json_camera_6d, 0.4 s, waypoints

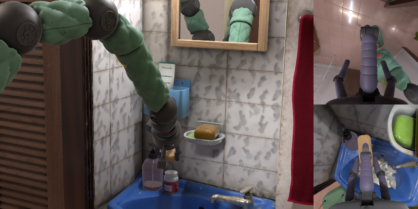R 39 147 1552, 9 55 83, 91 -38 15, 42. L -625 -72 1359, -1 98 20, 95 -5 30, 102. Camera 1388, 1 -98 -20
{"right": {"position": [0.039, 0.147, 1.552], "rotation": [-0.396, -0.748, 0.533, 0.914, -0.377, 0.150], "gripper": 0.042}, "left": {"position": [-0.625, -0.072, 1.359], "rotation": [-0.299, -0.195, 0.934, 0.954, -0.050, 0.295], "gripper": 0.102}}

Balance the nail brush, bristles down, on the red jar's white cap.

{"right": {"position": [0.045, 0.171, 1.600], "rotation": [-0.389, -0.747, 0.539, 0.915, -0.378, 0.138], "gripper": 0.025}, "left": {"position": [-0.625, -0.071, 1.360], "rotation": [-0.299, -0.196, 0.934, 0.954, -0.051, 0.295], "gripper": 0.102}}
